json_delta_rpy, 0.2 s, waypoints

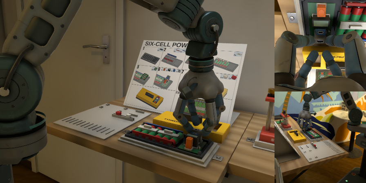R 381 -506 856, 17 -6 -98, 87 48 12, 29, tips 0 -28 156, 28 0 156, 0 19 153, -19 0 153. Base. Camera -248 -485 1095, 94 23 -24, 24 -97 2

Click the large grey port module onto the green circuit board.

{"arm": {"position": {"x": 0.0, "y": 0.0, "z": 16.0}, "rotation": {"roll": 0.0, "pitch": -0.2, "yaw": 0.0}, "grip": 0.08, "thumb": {"thumb_x": 0.0, "thumb_y": 5.8, "thumb_z": -2.0}, "index": {"index_x": -10.4, "index_y": -2.0, "index_z": -4.2}, "middle": {"middle_x": 0.0, "middle_y": 0.2, "middle_z": -0.3}, "ring": {"ring_x": 0.3, "ring_y": 0.0, "ring_z": -0.1}}, "base": {"forward": 0.3, "left": 0.0, "turn_left": 0.0}}
